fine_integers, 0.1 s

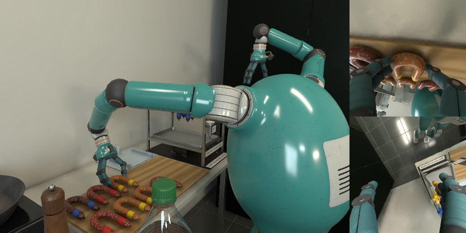R 330 -278 402, 0 0 -100, 0 100 0, 126, tips 0 -75 146, 12 74 147, -12 74 147. L 393 453 31, -54 -12 -83, 35 -93 -9, 67, tips 0 44 145, 12 -41 147, -12 -40 146. Base. Camera -475 757 504, 81 -54 -23, -55 -83 1
32986,-27834,40222,26,31408,26,12610,0,-7489,14558,1152,7365,14673,-1152,7365,14673,39325,45329,3147,29362,5724,-9096,6711,0,4356,14523,1151,-4094,14653,-1152,-4034,14645,0,0,0

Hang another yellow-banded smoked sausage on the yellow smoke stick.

32928,-27871,40228,28,31402,27,12610,0,-7487,14560,1151,7360,14675,-1151,7360,14675,39223,45340,4086,30070,5825,-7436,5120,0,2516,14232,1151,-2425,14448,-1152,-2640,14444,0,1,-1
